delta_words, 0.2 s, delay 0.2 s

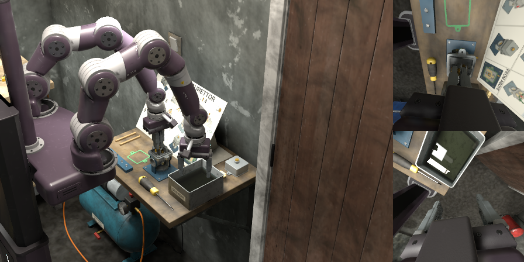R -1 1072 1380, 1 100 0, 99 0 -10, 79. L -138 1131 1621, 1 100 0, 83 -1 55, 8. Base. Camera 1255, 0 55 83, 100 0 0

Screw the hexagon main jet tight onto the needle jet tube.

R right 0 L left 1 down 2 near 1 tipaway 1 cw 55 close 7 B500500500
